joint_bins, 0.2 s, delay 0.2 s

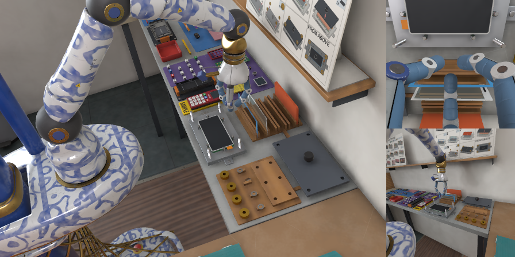R joints 10 33 10 92 -6 63 -52, 521 -24 957, -15 1 -99, 59 80 -8, 19, tips 0 -17 146, 16 9 146, -14 8 145. Torso joints 541. Base. Camera 189 -841 1695, 18 72 -68, 91 -38 -17

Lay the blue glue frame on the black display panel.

129 125 128 132 128 115 128 23 128 128 129 128 128 129 127 128 129 128 128 128 128
